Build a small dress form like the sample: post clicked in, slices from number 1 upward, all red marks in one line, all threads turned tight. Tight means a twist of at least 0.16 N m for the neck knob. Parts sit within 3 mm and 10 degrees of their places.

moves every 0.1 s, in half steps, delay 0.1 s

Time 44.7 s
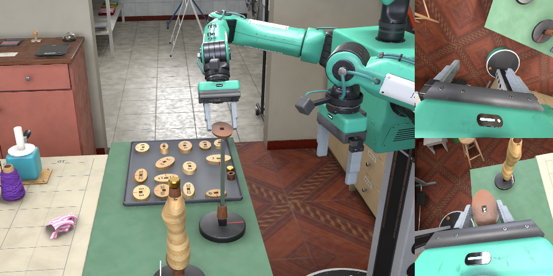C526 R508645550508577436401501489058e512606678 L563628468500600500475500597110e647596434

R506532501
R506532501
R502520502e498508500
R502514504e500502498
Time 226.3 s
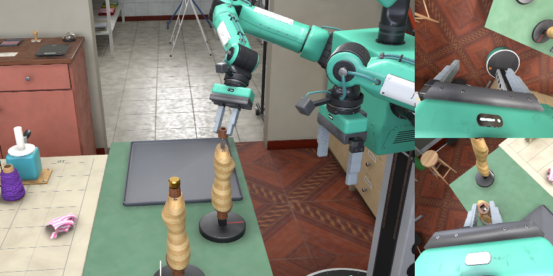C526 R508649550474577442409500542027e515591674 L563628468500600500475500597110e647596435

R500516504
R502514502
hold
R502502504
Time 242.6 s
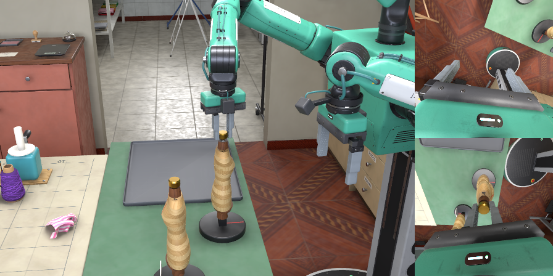C526 R509652552500600500595499531026e518577643 L563628468500600500475500597110e647596435

hold
hold
R502498502500498500510
R502498502500498500509
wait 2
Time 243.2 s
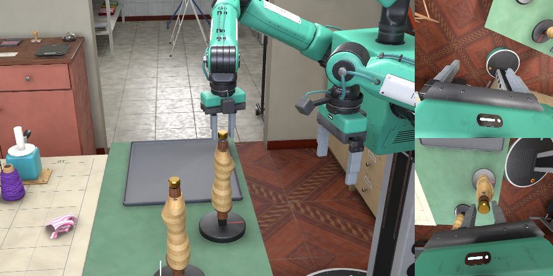C526 R509652551500600500595499531036e518577643 L563628468500600500475500597110e647596435

R502498504498478500500
R502500504498436500500
R502502504500402500500e484534503
R500500504500390500500
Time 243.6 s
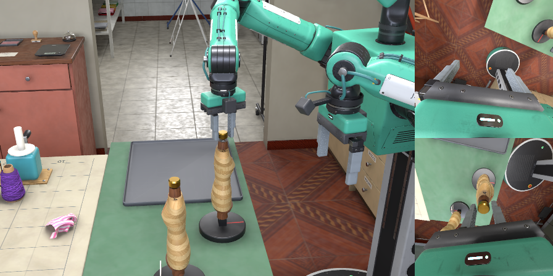C526 R509652551501600500587500550035e517579643 L563628468500600500475500597110e647596435

R500498504500388500500e488530501
R502498504500388500500
R502498502500386500500e490528497
R502500502500386500500
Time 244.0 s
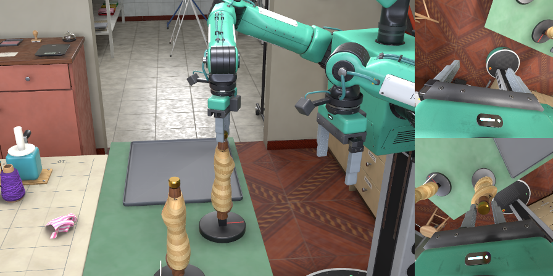C526 R509652552501600500525500597035e514586644 L563628468500600500475500597110e647597435

R500500502500388500500
R502500504500388500500e492526499
R502498504500388500500
R502498504500388500500e494522497
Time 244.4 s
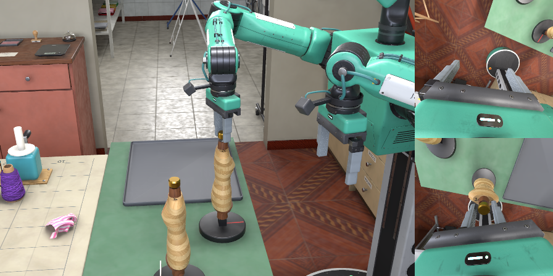C526 R509652552501600501446500584035e512591645 L563628468500600500475500597110e647597435

R502498504500388500500
R500498502500386500500e494522497
R502500502500386500500
R502498502500386500500e496518496
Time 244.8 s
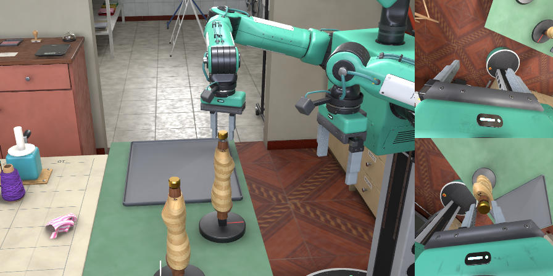C526 R509652552501600501402501519035e511596645 L563628468500600500475500597110e647597435

R502500504500388500500
R500498504498388500500e496516498
R502498504500388500500
R502498502500388500500
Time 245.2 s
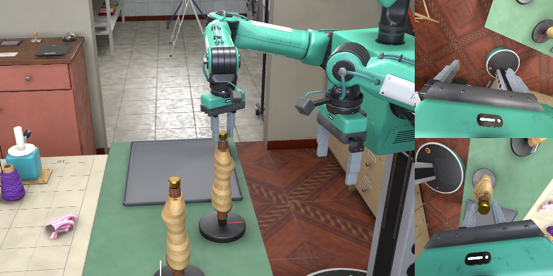C526 R509652552500600501419501442035e510600645 L563628468500600500475500597110e647596435

R502500502500388500500e498516496
R500498502498386500500
R502496504498386500500
R502498504500388500500e498514496
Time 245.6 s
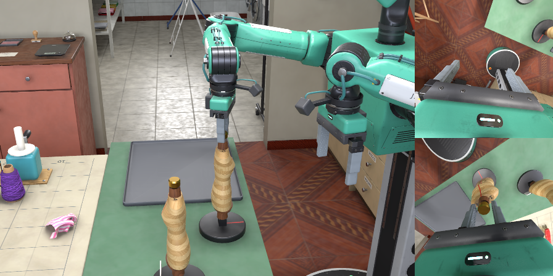C526 R509652551500600501486501401035e509603645 L563628468500600500475500597110e647597435

R500498504500388500500
R502498502500388500500
R502500502498386500500e498514498
R502500502498386500500
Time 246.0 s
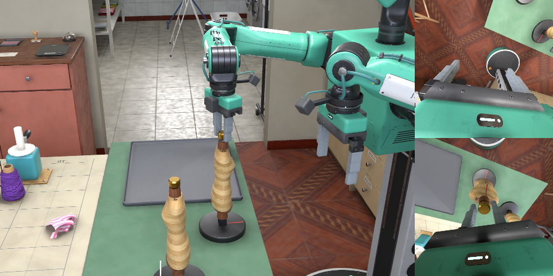C526 R509652552500600501562500422035e509606644 L563628468500600500475500597110e647596435

R500498504498408500500
R502498504500452500500
R502498504500486500500
R502498502500498500500
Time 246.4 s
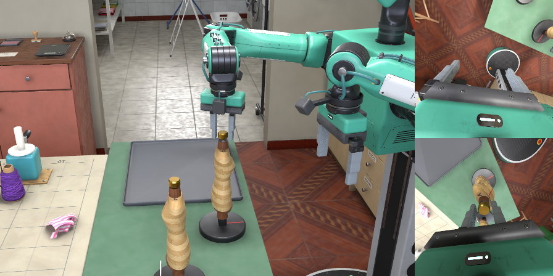C526 R509652552500600500596499473035e509608645 L563628468500600500475500597110e647596435

hold
hold
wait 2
R502498502500500500488
hold
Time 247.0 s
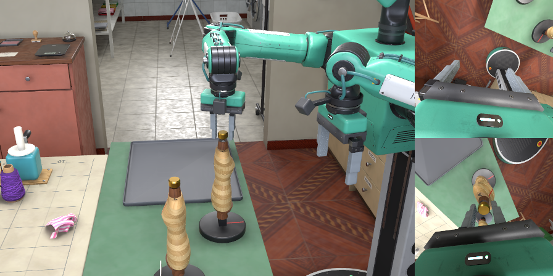C526 R509652552501600500596499474035e509608644 L563628468500600500475500597110e647596435

hold
hold
R502498504500508500500
R502498504500546500500e502490498
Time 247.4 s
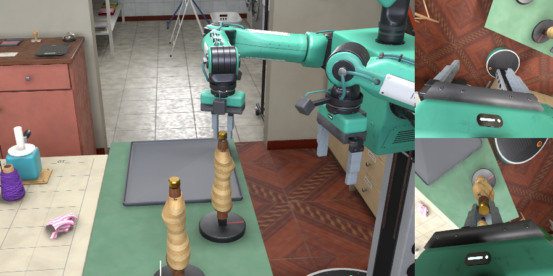C526 R509652551501600500596499473027e509608644 L563628468500600500475500597110e647596435

R502498504500586500500
R502498504500608500500
R502498504500612500500e502488496
R502498504500612500500
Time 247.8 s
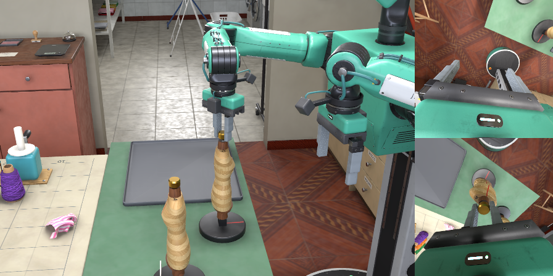C526 R509652552500600500564500423027e509607645 L563628468500600500475500597110e647597435

R502498504500612500500
R502498504500614500500e503484494
R502498502502614500500
R502498504502612500500
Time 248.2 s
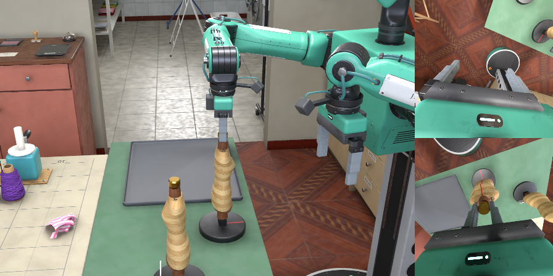C526 R509652552500600500488500401027e509604645 L563628468500600500475500597110e647597435

R502498504500612500500e502488498
R502498504500612500500
R502498504500614500500e503482494
R502498502500614500500
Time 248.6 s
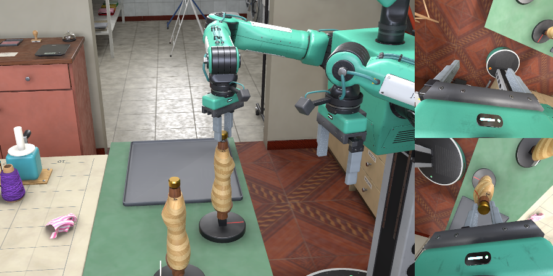C526 R509652552500600500420500440027e510600645 L563628468500600500475500597110e647596435

R502498502502614500500e505482494
R502498504500612500500
R502498502500612500500e506480498
R502498504500612500500
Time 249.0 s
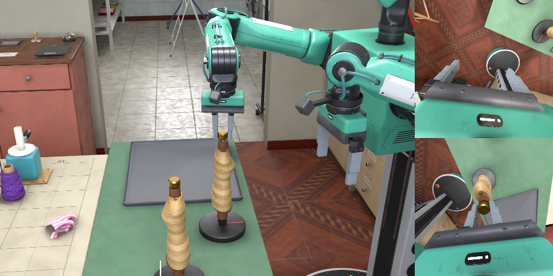C526 R509652552500600501402500517027e511597645 L563628468500600500475500597110e647597435

R502498504500614500500
R502498502500614500500e506482496
R502498502500612500500
R502498502500612500500e508476495
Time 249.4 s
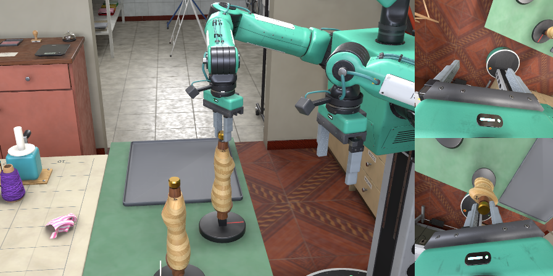C526 R509653552501600501445500584027e512592645 L563628468500600500475500597110e647596435

R502498504500612500500
R502498502500612500500e510474495
R502498502500614500500
R502498502500614500500e511472493
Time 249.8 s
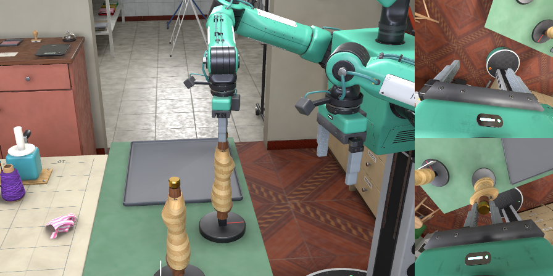C526 R509653552501600500523500597027e514587644 L563628468500600500475500597110e647596435

R502498504500612500500
R502498502500612500500
R502498502500604500500e513472491
R502498504500568500500
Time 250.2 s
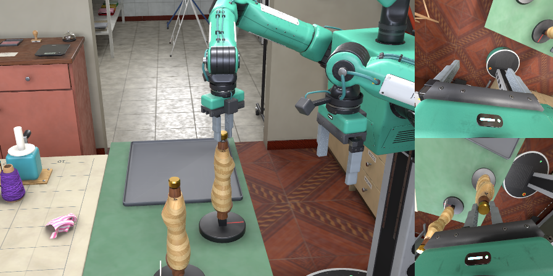C526 R509653551501600500586499550027e516581644 L563628468500600500475500597110e647596435

R504498502500526500500
hold
R502498502500500500500
R502498502500500500510
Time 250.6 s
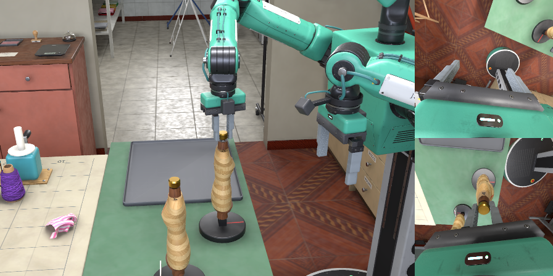C526 R509653552501600500595499532027e518578643 L563628468500600500475500597110e647596435

R502498502500500500508
hold
R502498504
R502498504500492500500
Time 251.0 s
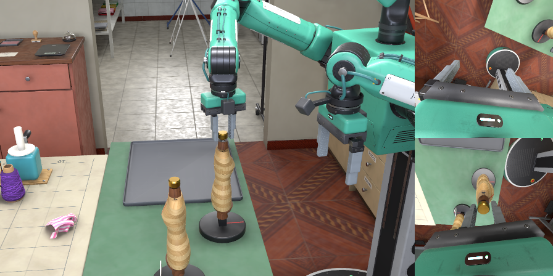C526 R509653551501600500595499532035e518578643 L563628468500600500475500597110e647596435

R500498504500454500500
R500498504500414500500
R500498504500392500500e486532503
R500498504500388500500
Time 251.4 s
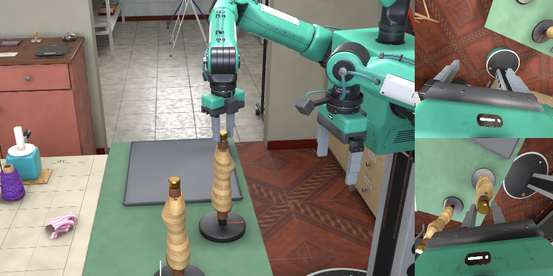C526 R509653552501600500574499567035e516582644 L563628468500600500475500597110e647596435

R502498504500388500500e488530501
R502500504498388500500
R502500504500386500500e490528499
R500498504500386500500
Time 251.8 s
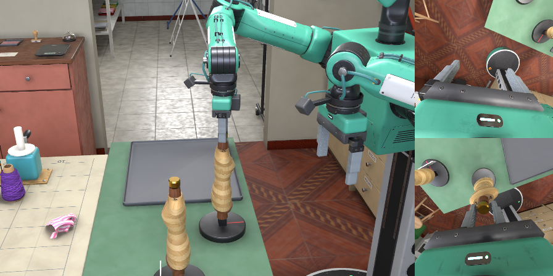C526 R509653552501600500502500600035e514588645 L563628468500600500475500597110e647596435

R502498502500388500500e494522497
R502500502500388500500
R502498502500388500500
R500498504500388500500e494524497
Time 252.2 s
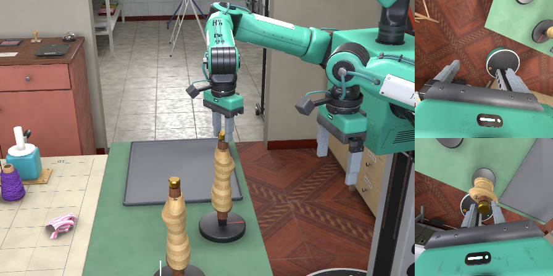C526 R509653552501600501429500570035e512592645 L563628468500600500475500597110e647597435

R500498504500388500500
R502500504500386500500e496518496
R502498502500386500500
R502498502500388500500
